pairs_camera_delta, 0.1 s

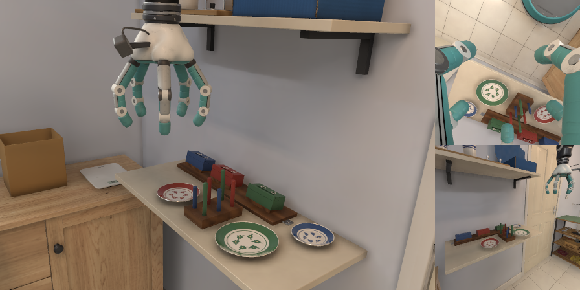R -93 -51 643, -4 95 31, -18 -31 93, 108, tips 0 -66 147, 57 -18 147, 35 48 147, -35 48 147, -57 -18 147. Base. Camera 534, 4 -95 -32

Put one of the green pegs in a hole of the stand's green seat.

position x=-2 y=-24 z=+36 rotation rx=-0.4 ry=+8.5 rz=+2.9 grip=-18 thumb thumb_x=+0 thumb_y=+8 thumb_z=+0 index index_x=-11 index_y=+3 index_z=+0 middle middle_x=-7 middle_y=-9 middle_z=+0 ring ring_x=+7 ring_y=-9 ring_z=+0 little little_x=+11 little_y=+3 little_z=+0 | base forward=+0 left=+0 turn_left=+0.0
